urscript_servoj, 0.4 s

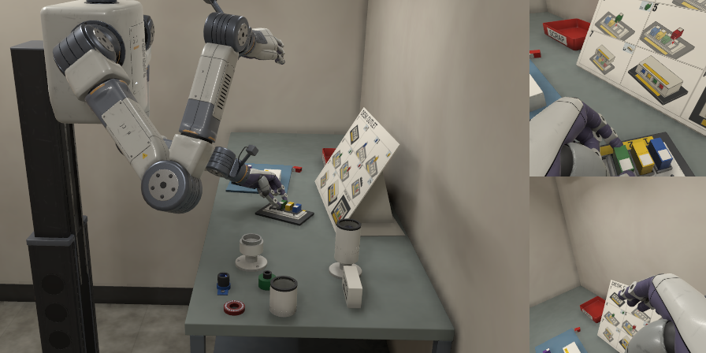R joints 38 29 -6 132 -96 82 -135, 405 -67 493, -20 75 -63, 84 46 29, 96, tips 15 -12 123, 21 106 124, 4 106 125, -13 107 122, -28 104 102. L joints -8 14 -28 104 -41 -61 119, 493 167 38, 60 -28 -75, -48 -88 -5, 13, tips 15 -28 124, 15 -67 125, 6 -45 63, -10 -43 56, -22 -42 51. Torso joints 917. Base. Camera 447 -1429 700, 0 94 -34, 100 1 2
servoj([0.6579, 0.5102, -0.1032, 2.3125, -1.6768, 1.4309, -2.3486]) # right
rq_move(0) # right
set_thumb([0.015, -0.012, 0.123]) # right
set_index([0.021, 0.106, 0.124]) # right
set_middle([0.004, 0.106, 0.125]) # right
set_ring([-0.013, 0.107, 0.122]) # right
set_little([-0.028, 0.104, 0.102]) # right
servoj([-0.1414, 0.2371, -0.4969, 1.8233, -0.7079, -1.0561, 2.0685]) # left
rq_move(221) # left
set_thumb([0.015, -0.028, 0.124]) # left
set_index([0.015, -0.067, 0.125]) # left
set_middle([0.006, -0.045, 0.063]) # left
set_ring([-0.010, -0.043, 0.056]) # left
set_little([-0.022, -0.042, 0.051]) # left
set_torso([0.917])
set_base([0.000, 0.000, 0.0000])

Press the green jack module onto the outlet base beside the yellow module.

servoj([0.6599, 0.5087, -0.1063, 2.3080, -1.6786, 1.4306, -2.3503]) # right
servoj([-0.1394, 0.2327, -0.4964, 1.7960, -0.7156, -1.0399, 2.0820]) # left
rq_move(255) # left
set_thumb([0.018, -0.067, 0.106]) # left
set_index([0.022, -0.029, 0.106]) # left
set_little([-0.021, -0.041, 0.051]) # left
